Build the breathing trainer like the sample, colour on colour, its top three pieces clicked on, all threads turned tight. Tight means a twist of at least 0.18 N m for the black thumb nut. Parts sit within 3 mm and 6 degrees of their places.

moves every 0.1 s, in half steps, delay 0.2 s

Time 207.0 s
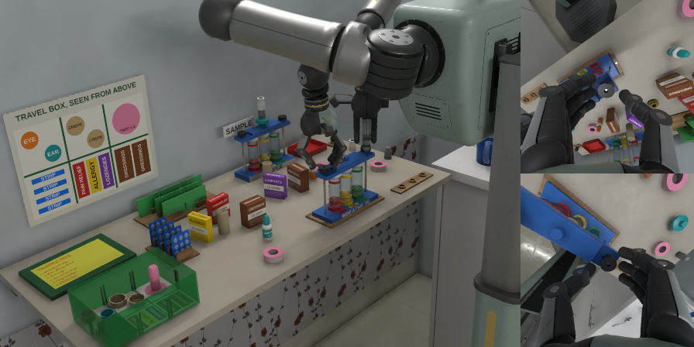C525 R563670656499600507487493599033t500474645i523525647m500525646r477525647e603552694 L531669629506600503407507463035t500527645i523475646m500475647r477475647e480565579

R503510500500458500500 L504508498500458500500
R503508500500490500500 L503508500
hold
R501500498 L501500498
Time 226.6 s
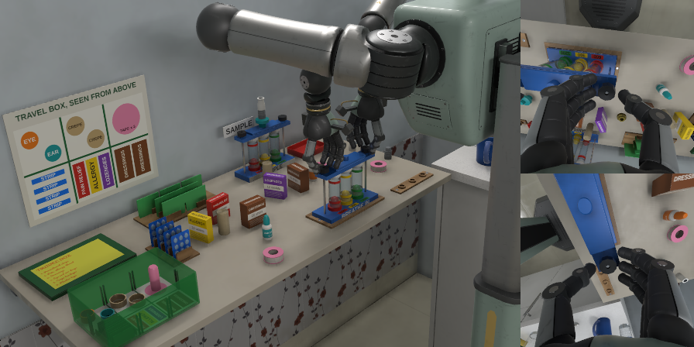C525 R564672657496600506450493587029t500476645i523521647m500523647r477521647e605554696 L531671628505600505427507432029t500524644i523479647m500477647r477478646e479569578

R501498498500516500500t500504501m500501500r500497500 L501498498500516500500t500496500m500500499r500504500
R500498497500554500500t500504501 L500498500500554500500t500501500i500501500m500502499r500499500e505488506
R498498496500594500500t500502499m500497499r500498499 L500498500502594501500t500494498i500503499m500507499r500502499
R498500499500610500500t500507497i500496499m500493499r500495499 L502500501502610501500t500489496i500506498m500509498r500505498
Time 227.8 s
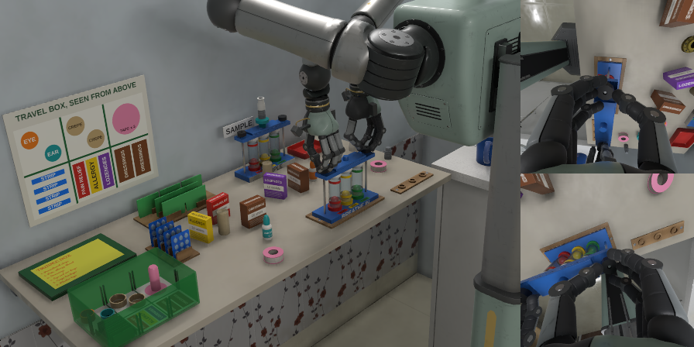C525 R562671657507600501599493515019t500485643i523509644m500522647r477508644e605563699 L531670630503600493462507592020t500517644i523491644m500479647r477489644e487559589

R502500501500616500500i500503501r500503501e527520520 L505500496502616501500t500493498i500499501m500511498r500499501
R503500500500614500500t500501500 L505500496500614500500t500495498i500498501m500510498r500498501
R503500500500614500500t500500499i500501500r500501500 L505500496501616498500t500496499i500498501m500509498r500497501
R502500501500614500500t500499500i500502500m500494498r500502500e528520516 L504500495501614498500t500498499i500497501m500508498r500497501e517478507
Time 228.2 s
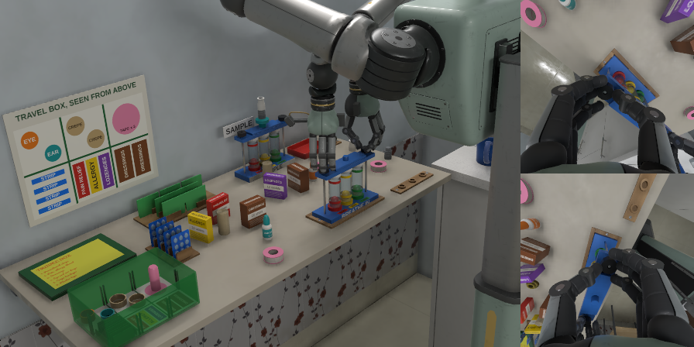C525 R563671658505600495574493433021t500483644i523512646m500521647r477511646e610568703 L532670630496600493547508588021t500517644i523490645m500478647r477488645e493553593

R502500501500616500500m500495498 L504500495503616500500t500499500i500497501m500507498r500497501
R504500498500614500500 L504500495503614500500t500499500i500497501
R504500498500616500500t500503499i500499500m500493498r500499500e520518510 L502500494500616500500t500499500e511480498
R504500498500616500500 L502500494500616500500r500499500
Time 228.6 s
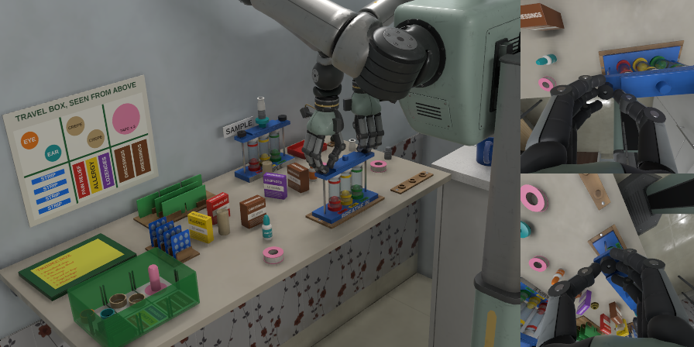C525 R563671658500600493497493400021t500482644i523514646m500521647r477513646e616573706 L532670629493600499597507521022t500518645i523487646m500479647r477485646e496548594

R504500498500606500500 L502500497500606500500r500499500
R504500498500568500500 L502500497501566498500
L502500497501524498500
R501500498500504500500 Lt500498499
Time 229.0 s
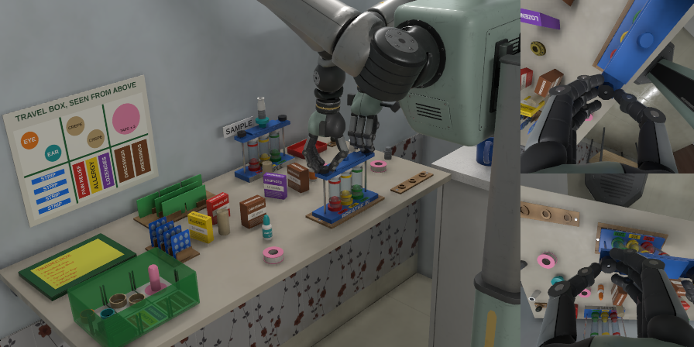C525 R564671658495600495432493427021t500482644i523512646m500521647r477512646e619576707 L532670628494600503587507452022t500518645i523486646m500479647r477484646e497545593

Lt500497499
hold
Rt500502500m500495499 Li500501500m500506499
Rt500501500m500498500 L503498500t500499500i500501500m500502500
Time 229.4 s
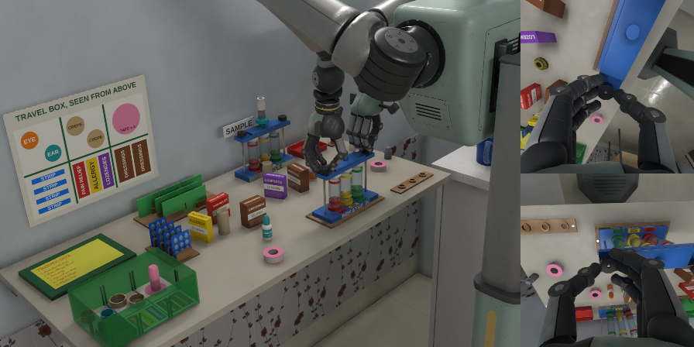C525 R564671658495600495431493428021t500482644i523512646m500521647r477512646e619576707 L532670628494600504586507449022t500518645i523486646m500479647r477484646e497545593

R500498500t500499500m500501500e497492498 Lt500501500i500499500m500499500
R501494498i500501500r500501500e497484498 L501496498r500499500
R501492498502496501500t500499500i500502500m500501500r500502500e497478498 L501492498500490500500t500502500i500498500r500498500
R501492498503472502500t500498500m500501500e495470494 L500492503497450500500t500502500i500498500m500499500
R498494499502448504500t500495500i500508500m500504499r500509500e498476496 L499492504496410502500t500504500i500494500m500497500r500496500e506508512
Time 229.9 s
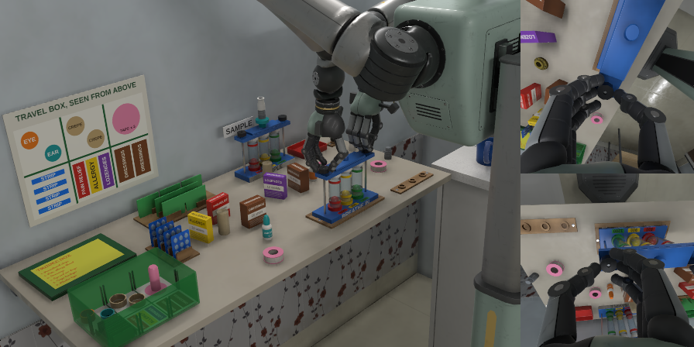C525 R564671658495600495432493427023t500481644i523513646m500522647r477513646e618573707 L532669628494600504588507452024t500519645i523486646m500477647r477483646e497544593

R498494499502440504500t500492501i500511501m500506500r500511501 L499494502496392502500t500507500i500490500m500495499r500493500e502512511
R500496500501438506500t500494501m500504500r500510501 L500498503494386501500m500496499r500493500
R501500498501436506500t500496500m500501500 L500500500494384498500m500499500
R500500497501436506500t500498500m500499500 L497500500494386498500m500501500
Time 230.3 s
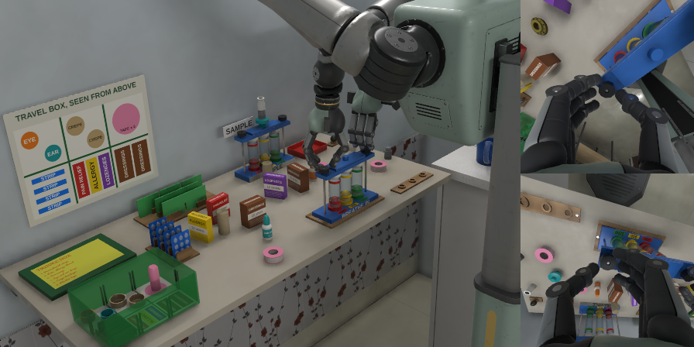C525 R564670658494600494468492405033t500475645i523522646m500526647r477522646e619569706 L532669629494600495596507526033t500525645i523478646m500474647r477478646e497547594

R500498497499436504500 L497500498494386498500e473530486
R500498497499436504500 L497500498497386498500
R500498497499438504500 L498498499498386496500
R500498497499438504500 L498498496498386496500e464530461
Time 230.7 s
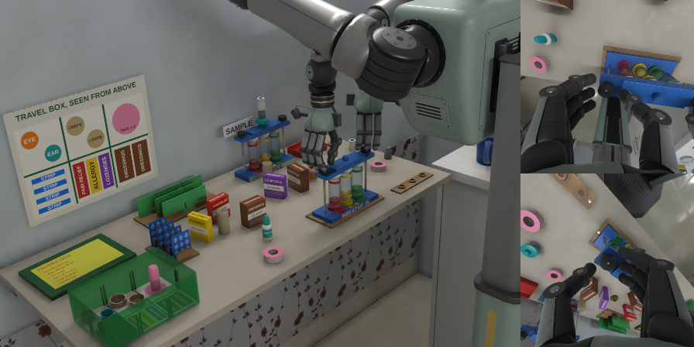C525 R563670658494599491511492401034t500474645i523524647m500526647r477524647e620569707 L532669630501599490552508585035t500527645i523475646m500474647r477475646e491554591

R501498498498436503500 L496498495498384496500
R500498500498436503500 L498498496501386496500
R498498499496436505500 L499500494502388494500e468530449
R500500497496436505500 L500500493504386495500
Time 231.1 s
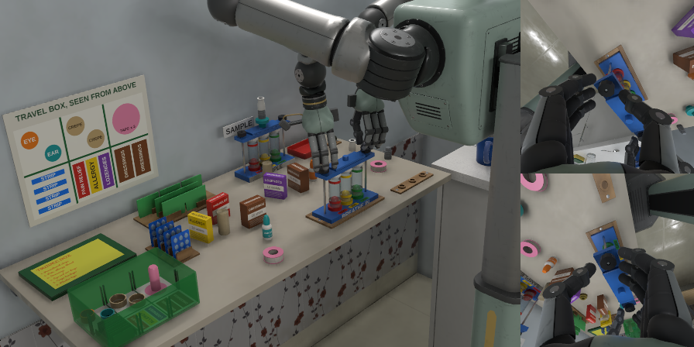C525 R563670658497599487556491417034t500474645i523524647m500525647r477524647e620568707 L531668629512599495469509595035t500527645i523475646m500474647r477475646e482561581

R500502497496438502500 L502502494502386497500
R500506497496440502500 L504506495502392497500e486524475
R501512498499462502500 L502512497502432497500
R503514500500488500500 L501514498
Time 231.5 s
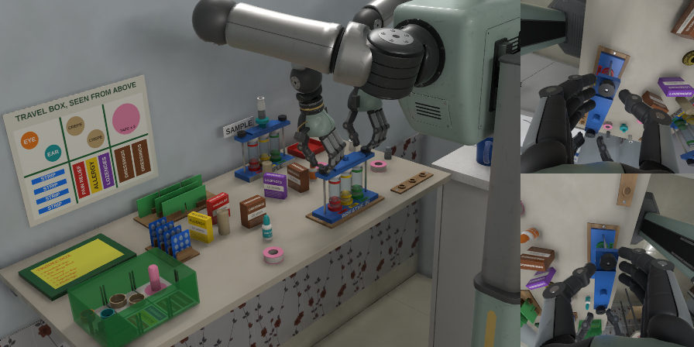C525 R563671658502599483590491458034t500474645i523524647m500525647r477524647e618567706 L531670629513599511405509530035t500527645i523475646m500474647r477475646e477566572

R503510500
hold
hold
hold
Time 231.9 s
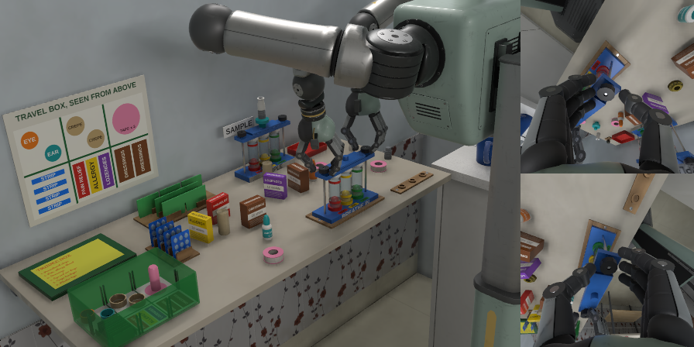C525 R563673658503598483592491463034t500474645i523524647m500525647r477524647e617568706 L531672629513598513403510521035t500527645i523475646m500474647r477475646e477568571

R501498498500502500500t500504500i500496500m500496500r500497500 L502500497500502500500t500496500i500502501m500504500r500503501
R501496498500506500500t500507500i500493500m500493500r500493500 L501500498500504500500t500493500i500506501m500507500r500506501
Rt500510500i500490500m500490500r500490500 L501498498500504500500t500490500i500509500m500510500r500509500
R501498498500504500500t500511500i500489500m500500499r500489500 L501498498499504502500t500488500i500511500m500511500r500511500
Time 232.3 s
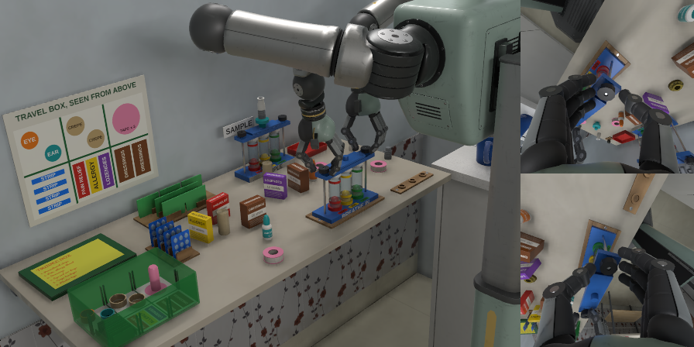C525 R563673658503598483592491462031t500475645i523523647m500524647r477523647e617568706 L531672629513598513403510522032t500525645i523476647m500476647r477476647e477568571

R500500500500504500500t500505498i500499499m500497499r500499499 L498500499499504502500t500498499i500501499m500501499r500501499
R499500502500504500500t500514493i500496497m500490496r500497497 L500500500500504500500t500488494i500503497m500508496r500504497
R500500500500506500500t500522487i500492495m500482494r500493495 L500500500500506500500t500479488i500508495m500515493r500508495
R500498500500512500500t500522487i500490495m500481493r500491495 L498500499500512500500t500475486i500511495m500518493r500511495
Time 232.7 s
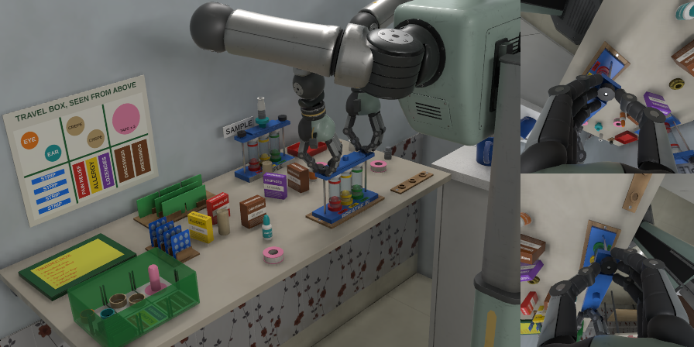C525 R563673658502598483590490458022t500483644i523514646m500523647r477515646e617569706 L531671629513599512404509525022t500519645i523484646m500479647r477484646e477568572

R502498501500528500500t500523488i500490497m500477492r500490497 L500498500502528501500t500478488m500519493
R503496502502544501500t500520490m500474492 L500498503502544501500t500479490i500506499m500524492r500506499
R503496502500550503500t500518491m500473491 L500498503500550500500m500526491
R504496501499552502500t500518491m500471490r500498500 L503496502500552500500t500481491m500527491r500503500e508488516
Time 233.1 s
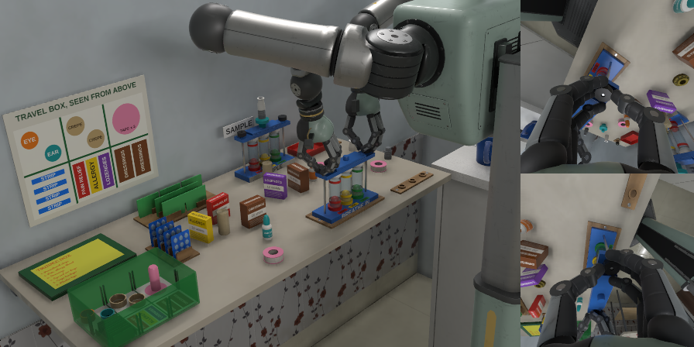C525 R562673658499598483580490441019t500489642i523503641m500526647r477504641e620570707 L530672629515598509411509544019t500513642i523494641m500476647r477494641e477567572

R504498501500552500500t500518491i500498500m500470490r500498500 L503496502502552501500i500503499m500528490r500503499
R504498501502552501500e516504505 L503498502502552501500
R503496500502552501500 L503498500502552501500
R503498500500552500500t500519491m500469490r500499500 L504498501502552501500t500480490i500501500m500529490
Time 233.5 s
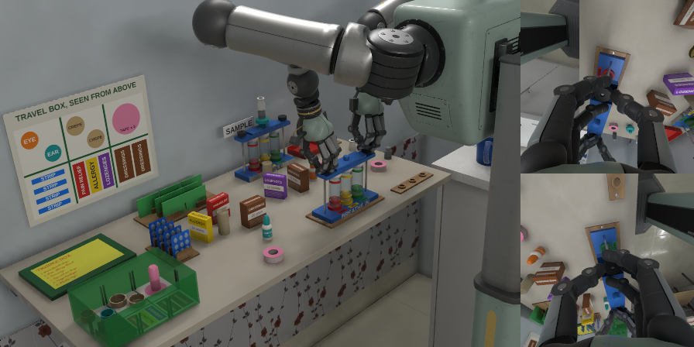C525 R563673659493598484555490417019t500489642i523501641m500526647r477502641e625573709 L530672630517598503431510572019t500513642i523497641m500475647r477497641e479565576

R503498500500552500500 L504498501500550500500
R504498498502552501500i500499500m500468489r500499500 L504498501500552500500e517482527
R504498498502552501500 L504498501502552501500
R504498498500552500500 L506498499502552501500
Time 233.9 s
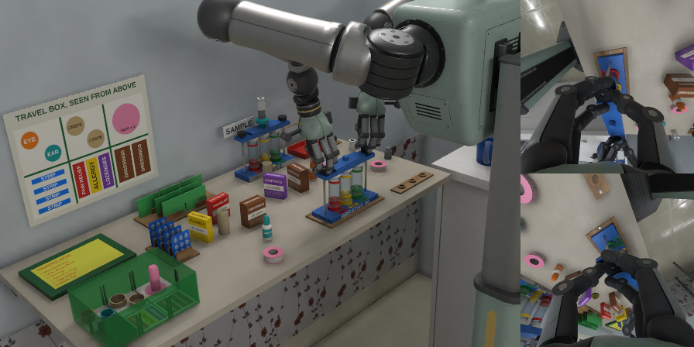C525 R564673659488598488519490402019t500489643i523501641m500526648r477501641e627574709 L531672630518598496463510592019t500512643i523498641m500475647r477498641e482563581

R502498497500552500500t500520489i500498499m500467488r500498499e494498498 L506498499502552501500
R502498497502548501500 L504498498502548501500i500501500m500530489r500501500
R502498497502530501500 L502496497500530500500
hold
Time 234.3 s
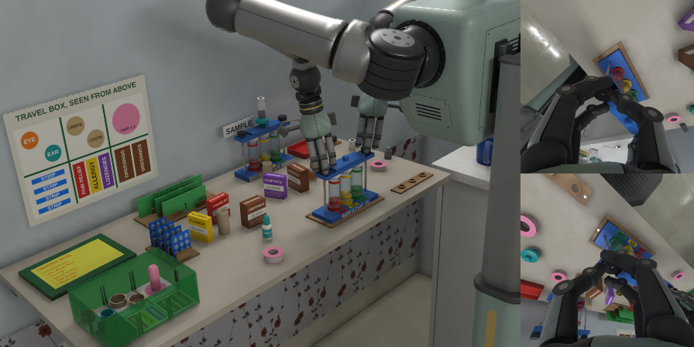C525 R564673659483598493481490402019t500489643i523499641m500526648r477500641e627575709 L532672630514598490502510600019t500512643i523498641m500475647r477498641e486560586

hold
Rt500516492m500476492 Lt500484493m500523493
R500496497501500498500t500505498m500491498 L502494497t500495498m500508498
R501492498t500499500i500501500m500500501r500501500 L502490497t500501500i500499500m500499500r500499500
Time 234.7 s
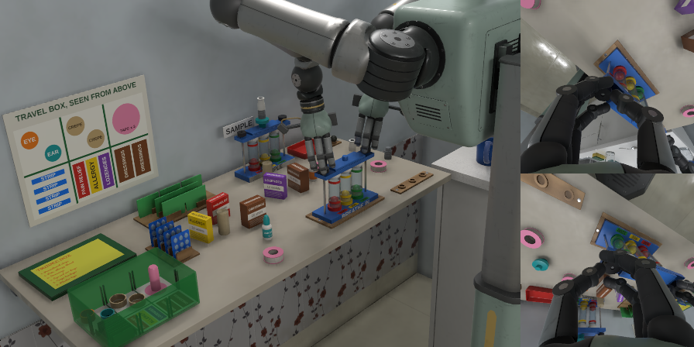C525 R564673659483598495473490404020t500489643i523498640m500526648r477499640e627575709 L532672630514598489510510599020t500513643i523499641m500476648r477499641e486559587

R500488497500494500500m500501500 L501488498503494500500
R496488495500460500500t500500499i500502500r500502500 L500488493502460501500t500500499i500498500m500499500r500498500
R496490492503422500500t500499499m500500499 L497490488500424500500t500500499i500498500r500498500e473512458
R496494495503406500500t500497500i500504501m500503500r500504501 L495494489500408500500t500503500i500496501m500497500r500496501e470518453
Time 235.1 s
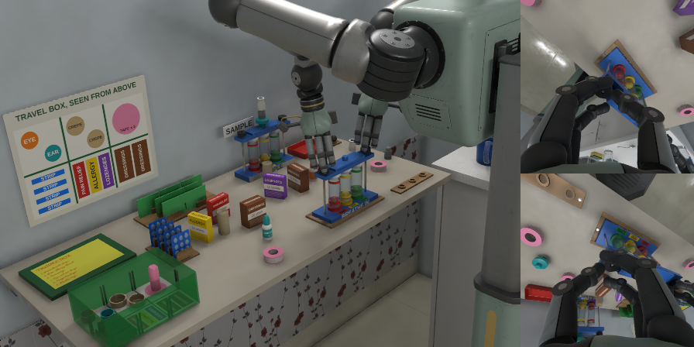C525 R564671659484598491493490401022t500488643i523500640m500527648r477500640e627574709 L532669630515599492489509599023t500514643i523498641m500474648r477498641e485559584

R495498496500404500500t500492501i500512503m500505499r500512503 L498498493500404500500t500509501i500488503m500495500r500488503e473522458
R497500498500404500500t500488502i500520505m500506499r500519505 L499500494500402500500t500511501i500483504m500495499r500483504
R498500499500404500500i500519505m500503499r500518505 L501500496500404500500t500509501i500483504m500498499r500483504
R500502497500404500500t500492501i500514503m500500499r500513503e462480487 L502500494500404500500t500506501i500488503m500501499r500488503e488516476
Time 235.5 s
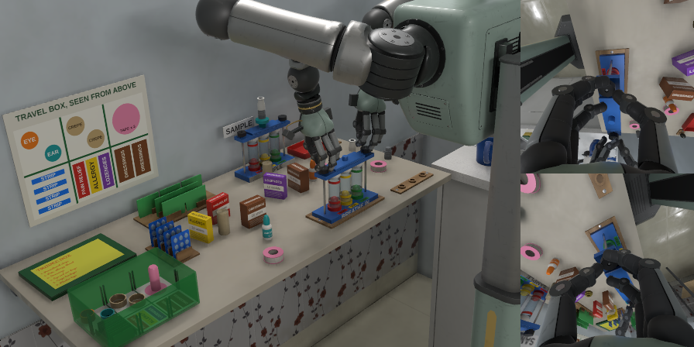C525 R563670658492598484554491416032t500482644i523510643m500531647r477510643e625571708 L531669629517598503432509573033t500520644i523488643m500470648r477488643e479564575

R500502497500412500500m500498500r500508502 L504502495500412500500i500493502m500502500r500493502
R500506497502446501500i500504501m500497500 L502508497500446500500i500496501m500503500r500496501
R501510498502480501500m500497500 L504510498m500503500
R503506500t500499500i500502500m500497500 L503506500500498500500m500503499
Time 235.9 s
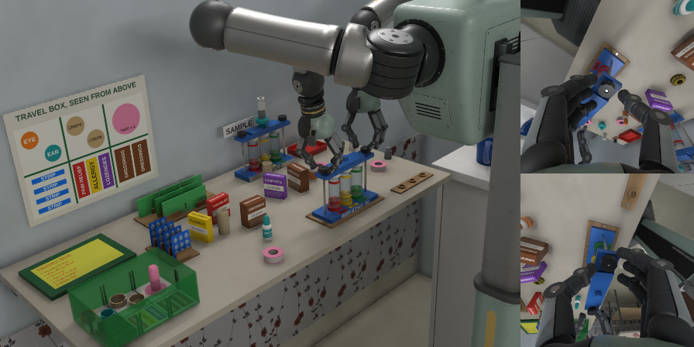C525 R563672658503599483592491462038t500474645i523523646m500530647r477524647e617568706 L531671628512598513403509521036t500526645i523476646m500472647r477476646e477567571

Ri500501500m500497500r500501500 Lm500503499
Rm500497500 Lm500502500
Rm500497500
Rt500502500i500499500r500498500 Lt500499500i500501500r500501500
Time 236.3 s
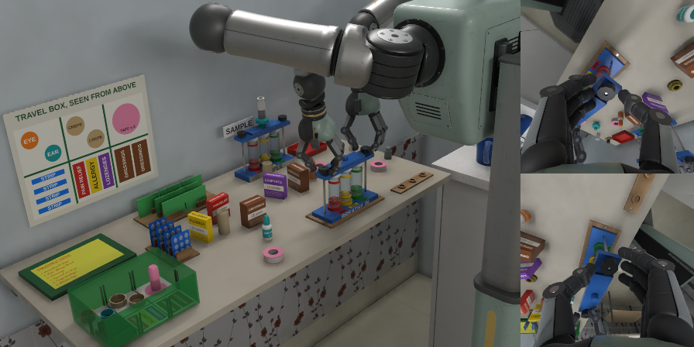C525 R563672658503599483592491463035t500474645i523525647m500526647r477525647e617569706 L531671629512598513403509521034t500526645i523476646m500474647r477476646e477568572

R501500496500502500500t500505500i500495500m500495500r500494500 L501498498500502500500t500495500i500505500m500504500r500505500
R501500496500506500500t500509500i500492500m500493500r500491500 L501500498500504500500t500492500i500508500m500507500r500508500
Rt500511500i500489500m500490500r500489500 L501500498500504500500t500489500i500511500m500510500r500510500
R503500500500504500500t500510500i500493500m500496500r500495500 L501498498500504500500t500490500i500507500m500511500r500510500
R500500500500504500500t500501500i500495500m500500499r500494500 L500498500500504500500t500501500i500505500m500499500r500505500
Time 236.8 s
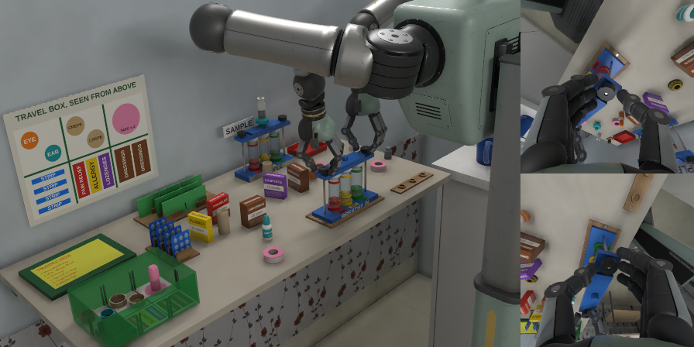C525 R563673658502599483591491460024t500480645i523518647m500522647r477517647e617569706 L531671629512598512403509523023t500520645i523482647m500479647r477482646e477568572

R498500499500504500500t500505498i500498499m500494498r500497499 L500500500500504500500t500498499i500501500m500504499r500499500
R498500499500506500500t500516493i500493497m500487496r500492497 L498500499500506500500t500488495i500505498m500510496r500503498
R499500502500512500500t500526487i500488495m500481494r500488495 L497500500500512500500t500477490i500510496m500517495r500509496
R498498503500528500500t500528485i500487495m500478493r500487494 L499500502500528500500t500470484i500514494m500521492r500514494
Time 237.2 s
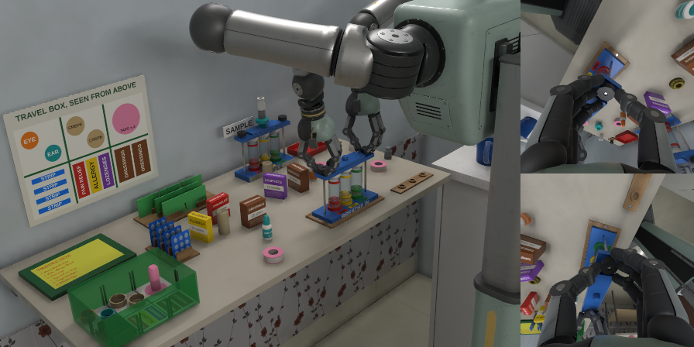C525 R562673658502598483590491457022t500483645i523512646m500523647r477511646e617569706 L531671629513598512404509526022t500519645i523487646m500479648r477486646e477568571

R500498503500544500500m500475492 L500498503500544500500t500473485e504488508
R502498504499550502500t500522488m500470490r500495498 L502498501502550501500t500475487m500526490
R505498504500552503500t500519489m500467488 L503498502502552501500t500479489m500530489r500503499
R505498504502554501500e520506507 L505498504500552500500i500501500r500501500
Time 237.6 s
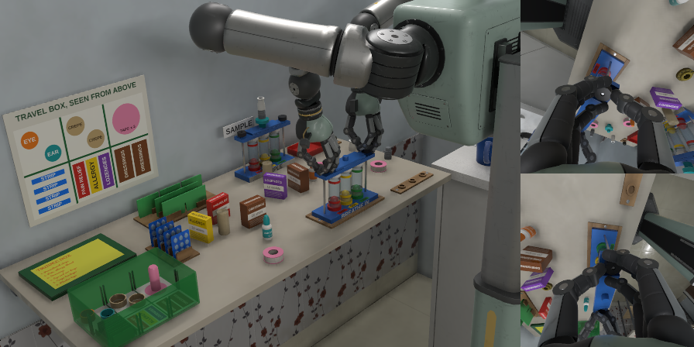C525 R562673658499598482578490438020t500490642i523500641m500528648r477499640e621572707 L530672629516598508413510548020t500512643i523500641m500474648r477499641e477566572

R504498501502550501500 L504498501500550500500m500531489
R502498501502538501500 L503498500502538501500
R502498501502526501500t500518490 L503498500502526501500
R500498500502520501500 L503498500502518501500
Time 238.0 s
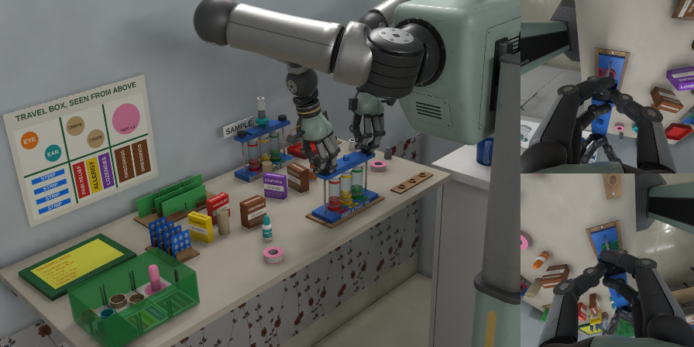C525 R563673659492598484547490412019t500491642i523499641m500528648r477498640e625573709 L530672630518598502438510578020t500512643i523501641m500474648r477500641e479565576

R500498500502518501500t500517491 L501498498502518501500
R500498500502518501500 L502498497502518501500
R501498498502518501500 L504498498500518500500
R503498500502518501500 L504498498500518500500
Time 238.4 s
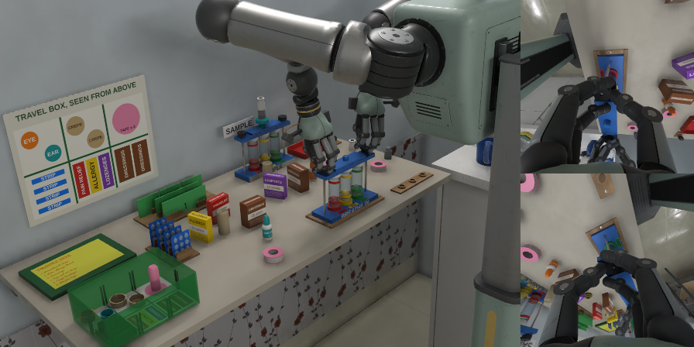C525 R563673659490598485536490407020t500490643i523499641m500528648r477498640e626574709 L530672630518598500448510585020t500512643i523501641m500474648r477500641e480564578

R502498501502516501500t500516492i500500501m500468489r500501501 L503498500502518501500
R500498500502516501500 L501498498502518501500
R500498500502518501500i500501501 L502498497502520501500
R500498500503518500500t500515492m500469489 L502498497502520501500
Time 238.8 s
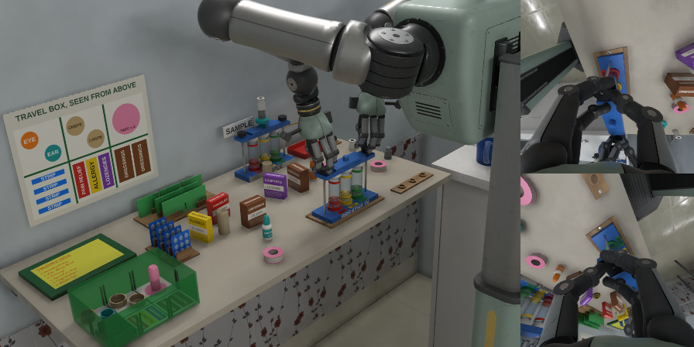C525 R563673659487598487523490403020t500490643i523500642m500527648r477499641e627575709 L531672630518598497460510591020t500512643i523501641m500474648r477500641e481563580

R503498500501518498500t500514493i500501500m500471491r500501501e497494498 L502498497500518500500t500479489i500501500m500532488r500501500e511490513
R503498500500518500500t500513494r500502501 L502498497500518500500
R502498501502518501500i500501500m500470490 L502498497502520501500
R503498500502518501500t500513494m500471490 L502498497502520501500
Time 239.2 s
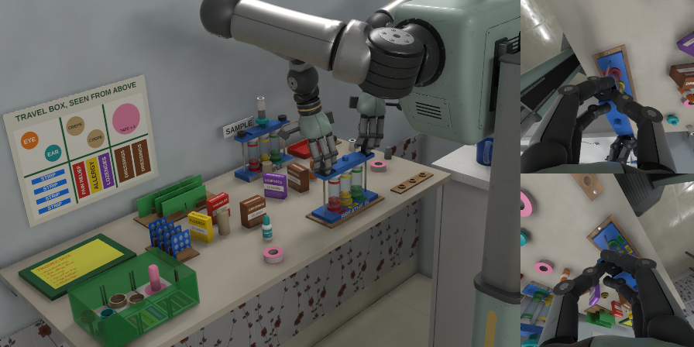C525 R564673659486598488511490401020t500490643i523500642m500527648r477499642e627575709 L531672630517598495471510595020t500512643i523501641m500474648r477501641e482562582

R503498500503518500500t500513494i500502500 L502498497500520500500
R503498500503516500500t500512494r500501500 L502498497500518500500
R502498501502516501500 L501498498502518501500
R503498500500518500500t500513494i500500501 L500498497502520501500
